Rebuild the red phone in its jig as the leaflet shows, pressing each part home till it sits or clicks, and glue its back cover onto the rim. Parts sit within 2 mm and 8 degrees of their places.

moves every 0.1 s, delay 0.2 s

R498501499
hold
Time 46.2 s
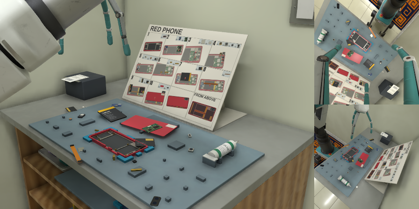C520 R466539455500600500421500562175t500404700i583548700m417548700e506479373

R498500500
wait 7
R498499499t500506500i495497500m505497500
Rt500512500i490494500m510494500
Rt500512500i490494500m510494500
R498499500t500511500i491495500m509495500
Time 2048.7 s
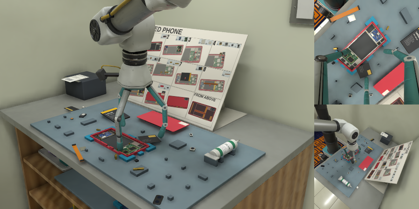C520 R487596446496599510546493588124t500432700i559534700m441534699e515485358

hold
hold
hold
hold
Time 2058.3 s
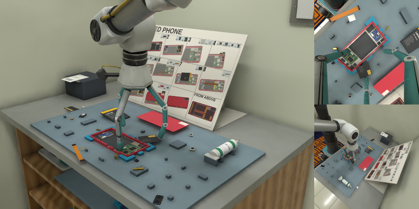C520 R487596446496599510546493588124t500432699i559534700m441534699e515485358

hold
hold
hold
hold
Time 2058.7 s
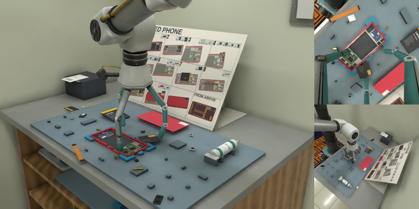C520 R487596446496599510546493588124t500432699i559534700m441534699e515485358

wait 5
Rt500500501
hold
hold
R499504499
R500499498502503498500
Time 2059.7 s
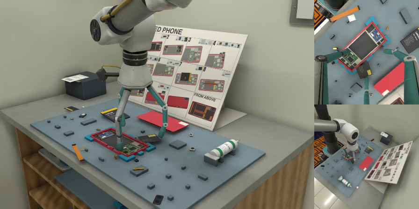C520 R487596446496599510546493588124t500432700i559534700m441534699e515485358

R501494497502506498500
R501493497
hold
Rt500500499
R498501500
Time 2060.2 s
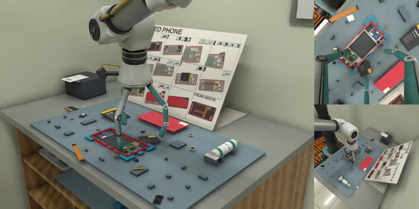C520 R488594445497599511550492586124t500432700i559534700m441534699e515485357

R498505500e500499505
R498509500
R497509501500497500500
R496507501500495500500
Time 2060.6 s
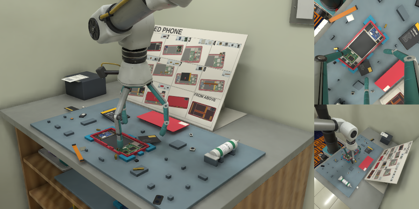C520 R488594445498599512551491586124t500432699i559534700m441534699e515485356

R496505500500495500500
R497505500500497500500
Rt500500501
hold
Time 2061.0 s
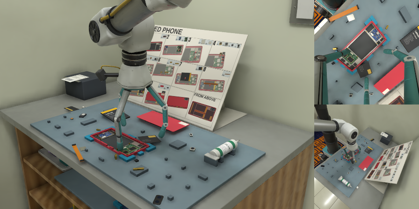C520 R488596446497599511547492588124t500432699i559534700m441534699e515484358

hold
hold
hold
hold
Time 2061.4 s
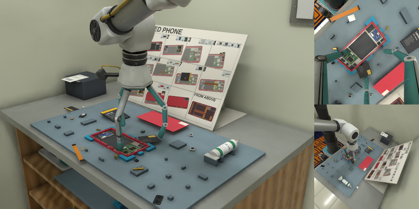C520 R487596446496599510546493589124t500432699i559534700m441534699e515484359

hold
hold
hold
hold
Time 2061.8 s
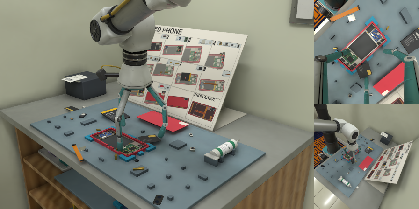C520 R487596446496599510546493589124t500432699i559534700m441534699e515484359

hold
hold
hold
hold
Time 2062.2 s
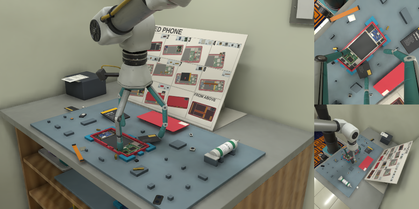C520 R487596446496599510546493589124t500432699i559534700m441534699e515484359

hold
hold
Rt500499501
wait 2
R499504498
R500499497502503499500
R501494496502506498500
hold
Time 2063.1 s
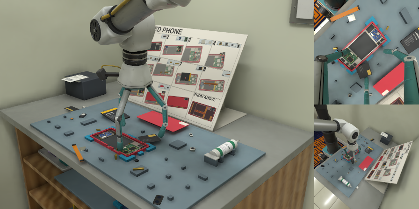C520 R487596446496599510546493589124t500432700i559534700m441534699e515484359

R500495498t500500499
Rt500501499
hold
R498504500
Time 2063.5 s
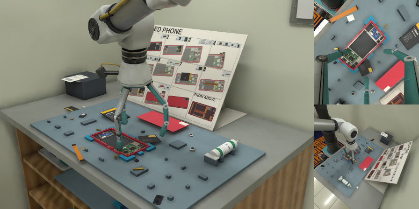C520 R488594445498599512550491586124t500431700i559534700m441534699e515484357

R498509500500500501500
R497510501500497501500
R496508501500495501500
R496505501500495500500
hold
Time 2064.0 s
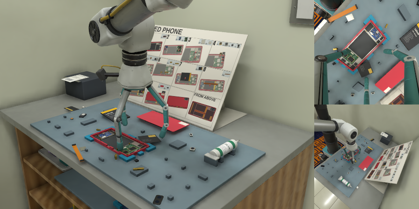C520 R488595446497599512550491586124t500432699i559534700m441534699e515485357

hold
hold
Rt500500501
hold
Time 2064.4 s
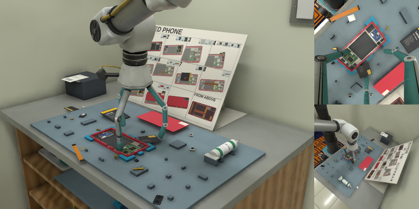C520 R487596446496599510546493588124t500431699i559534700m441534699e515485358

hold
hold
hold
hold
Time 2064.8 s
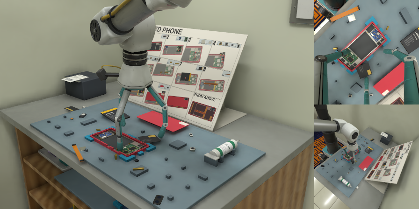C520 R487596446496599510546493588124t500432700i559534700m441534699e515485358

hold
hold
hold
hold
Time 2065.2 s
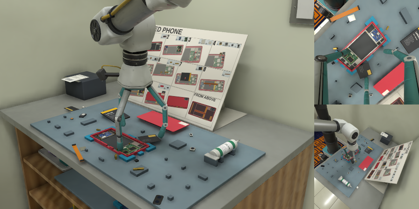C520 R487596446496599510546493588124t500431700i559534700m441534699e515485358

hold
hold
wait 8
R500499498502503498500
R501494497502505498500
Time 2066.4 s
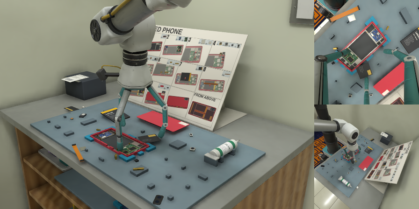C520 R487596446496599510546493588124t500431700i559534700m441534699e515485358

R501493497502505498500t500501500
hold
Rt500500499
R498501500t500499500
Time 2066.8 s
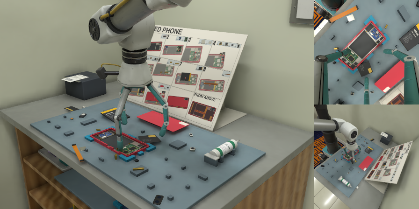C520 R488594445498599511550491586123t500432700i559534700m441534699e515484357

R498505500
R498509500500500501500
R497510500500497501500
R496507501500495500500
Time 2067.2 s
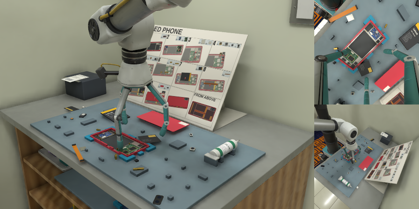C520 R488594445498599512550491586124t500431700i559534700m441534699e515484356

R496506501500495500500
hold
hold
Rt500501500
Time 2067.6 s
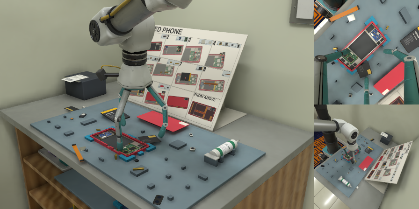C520 R487596446496599511546492588124t500431699i559534700m441534699e515485358

hold
hold
hold
Rt500501501
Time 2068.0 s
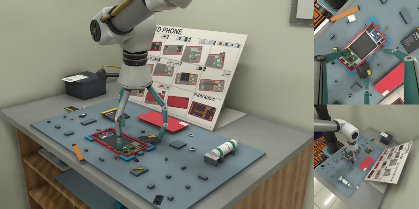C520 R487596446496599510546493589124t500431699i559534700m441534699e515485358

hold
R499504499
hold
hold
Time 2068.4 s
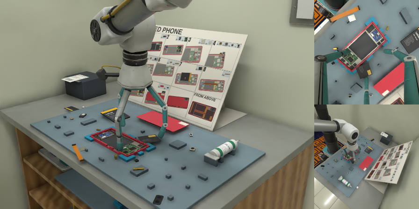C520 R487596446495599510546493589124t500432699i559534700m441534699e515485358

hold
hold
Rt500501501
hold
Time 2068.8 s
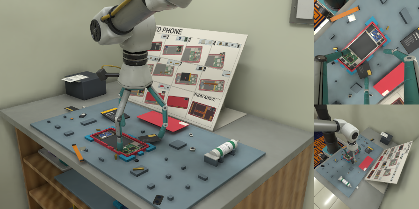C520 R487596446495599510546493589124t500431699i559534700m441534699e515485358

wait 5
R499503498
R500499498502503498500
R501494497502506498500
R501493497
Re502495497
R499498499501501499500
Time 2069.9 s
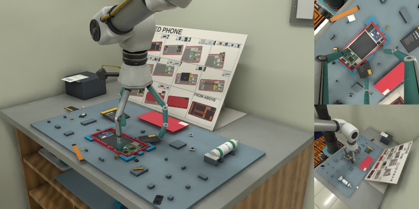C520 R488595446497599511548492587123t500432700i559534700m441534699e515485357

R498501500t500499499
R499505500
R498509500500500500500
R499509499
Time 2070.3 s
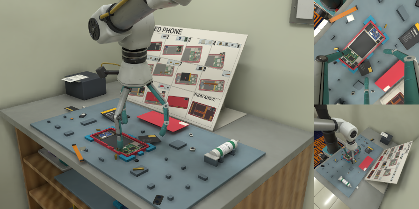C520 R488594445498599512551491586123t500432700i559534700m441534699e515484356

hold
hold
R499503499500500500500
Rt500500501
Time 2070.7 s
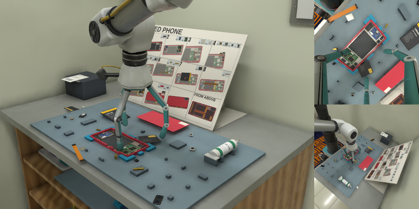C520 R488595445497599512551491586124t500431699i559534700m441534699e515485357

hold
hold
R497504500501497499500
R496505501501495499500
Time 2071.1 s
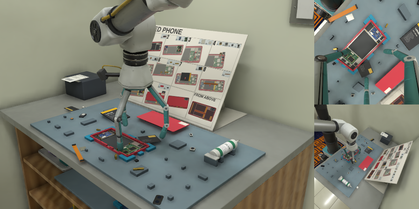C520 R488596445497599511551492586124t500432700i559534700m441534699e515484357

R496505501501495499500
hold
hold
hold
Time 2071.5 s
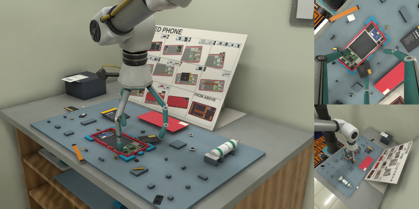C520 R488596446496599511547492588124t500431700i559534700m441534699e515484358

hold
hold
hold
hold
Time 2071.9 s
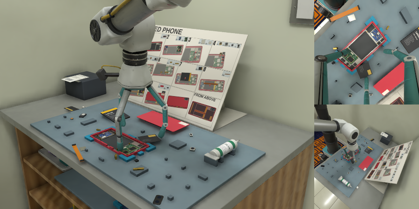C520 R488596446496599510546493588124t500431700i559534700m441534699e515484358

Rt500501500
hold
hold
hold
Rt500501501
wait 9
R500499498502503499500t500502501
R501494497502505498500
R501493497502505498500
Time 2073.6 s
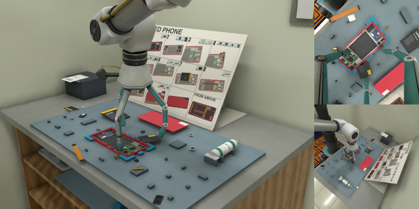C520 R488596446496599510546493588124t500431700i559534700m441534699e515484359

Rt500500499
Rt500499499
R498501500
R498505500t500499500
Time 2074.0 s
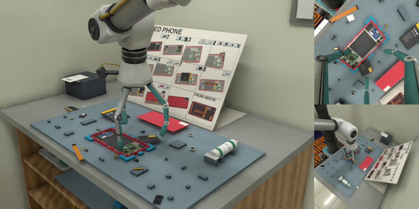C520 R488594445498599512550491586123t500433700i559534700m441534699e515484356

R498509500500500501500
R497509501500497501500
R496507502500495501500
R496506501500495500500
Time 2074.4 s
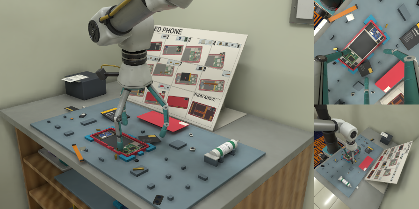C520 R488595445498599512550491586124t500432699i559534700m441534699e515485356

hold
hold
hold
hold
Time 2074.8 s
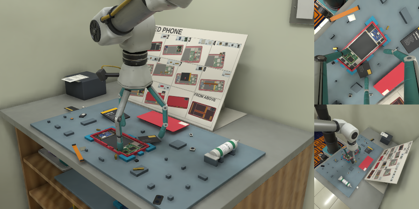C520 R488596446496599510546493588124t500431699i559534700m441534699e515485358

hold
Rt500500501
hold
hold
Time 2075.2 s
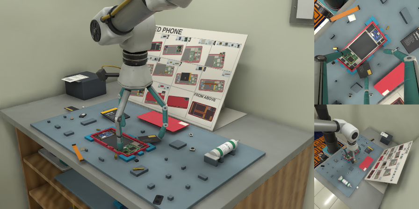C520 R487596446496599510546493588124t500432699i559534700m441534699e515485358

hold
hold
hold
hold
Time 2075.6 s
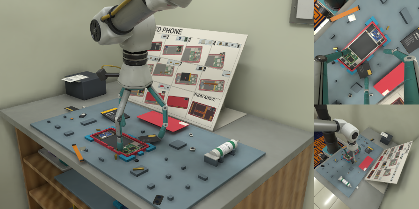C520 R487596446496599510546493588124t500432700i559534700m441534699e515485358

hold
hold
hold
hold
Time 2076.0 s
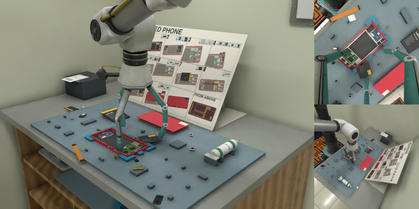C520 R487596446496599510546493588124t500432700i559534700m441534699e515485358

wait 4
R499503499
R500499498502503498500
R501494497502506498500
R501493497
hold
R498498499501501499500
R498500500
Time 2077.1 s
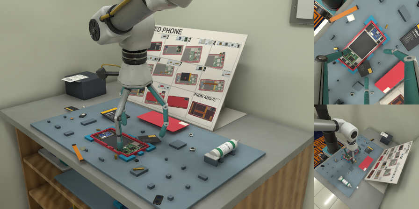C520 R488594445497599511550492586124t500432700i559534700m441534699e515484357

hold
hold
hold
R498501500
R498505500
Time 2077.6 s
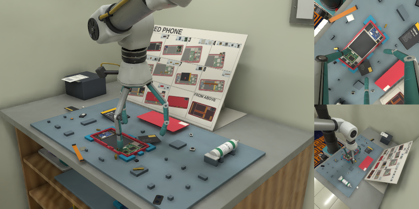C520 R488594445498599512551490586124t500432700i559534700m441534699e515484356

R498509500500499501500
R497510500500497501500
R496508501500495501500e500499509
R496506501500495500500e500499508
hold
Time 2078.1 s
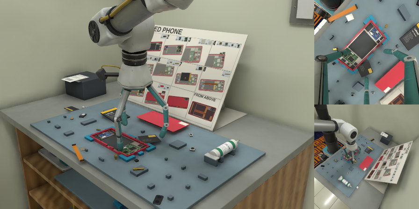C520 R488595445497599512550491586124t500431700i559534700m441534699e515485356

hold
hold
hold
Rt500501500
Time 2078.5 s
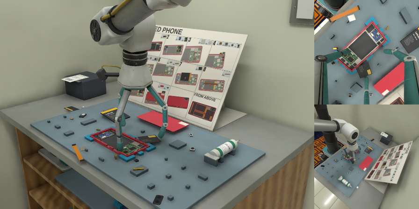C520 R487596446496599510546493588124t500431700i559534700m441534699e515484359

hold
hold
hold
hold
